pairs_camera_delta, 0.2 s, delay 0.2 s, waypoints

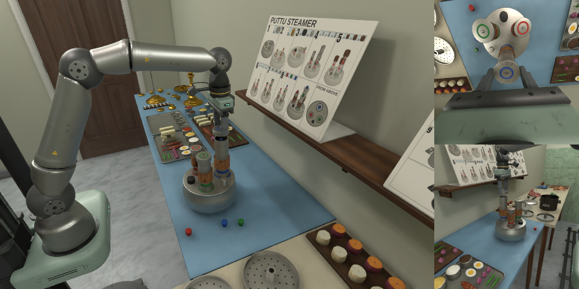R 13 -55 802, 3 85 52, -37 -47 80, 57. Base. Camera 1510, -4 -85 -52

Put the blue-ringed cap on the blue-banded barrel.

position x=+0 y=+2 z=+2 rotation rx=+0.5 ry=-0.1 rz=-0.6 grip=-10 | base forward=+0 left=+0 turn_left=+0.0
